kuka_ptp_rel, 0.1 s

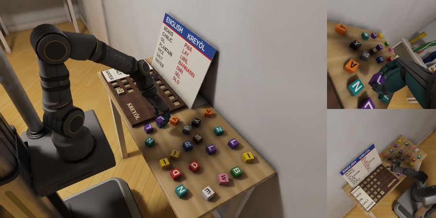R joints -34 2 -28 130 -46 52 109, 397 -58 79, -2 1 -100, 31 -95 -2, 26, tips 12 21 104, 17 59 105, 3 59 105. Torso joints 468. Base. Camera 101 -632 755, 34 64 -69, 88 -47 0

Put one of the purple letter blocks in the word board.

PTP_REL {A1 -1.24, A2 -0.08, A3 1.60, A4 -0.58, A5 1.20, A6 -0.15, A7 -2.24}
GRIP(10.7)
